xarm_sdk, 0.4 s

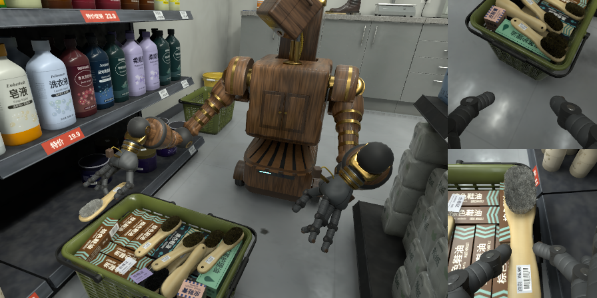R 701 -451 326, 64 -9 -76, -4 -100 8, 23, tips 0 -21 143, 23 87 141, 0 19 146, -23 77 145. L 686 146 395, 25 -60 -76, -92 -38 0, 63, tips 0 41 145, 23 -102 130, 0 -40 146, -23 -102 129. Camera 1327 137 880, -85 -29 -44, -33 94 3
right.set_servo_cartesian([701.1, -451.4, 326.0, 174.0, -40.1, 1.5])
right.set_gripper_position(154)
right.move_thumb(0.0, -21.2, 143.4)
right.move_index(23.0, 87.4, 141.1)
right.move_middle(0.0, 19.4, 145.7)
right.move_ring(-23.0, 77.2, 145.1)
left.set_servo_cartesian([686.3, 146.2, 394.9, 180.0, -40.1, -67.5])
left.set_gripper_position(427)
left.move_thumb(0.0, 41.5, 144.8)
left.move_index(23.0, -102.3, 129.5)
left.move_middle(0.0, -39.6, 146.3)
left.move_ring(-23.0, -102.4, 129.3)

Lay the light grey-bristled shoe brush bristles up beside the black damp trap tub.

right.set_servo_cartesian([693.6, -552.2, 292.4, 172.4, -40.1, -16.1])
right.set_gripper_position(57)
right.move_thumb(0.0, 0.3, 134.5)
right.move_index(23.0, 88.9, 140.4)
right.move_middle(0.0, -15.5, 127.8)
left.set_servo_cartesian([686.0, 147.1, 394.6, 180.0, -40.1, -67.5])
left.set_gripper_position(429)
left.move_thumb(0.0, 41.8, 144.8)
left.move_index(23.0, -102.1, 130.0)
left.move_middle(0.0, -39.4, 146.2)
left.move_ring(-23.0, -102.7, 129.1)
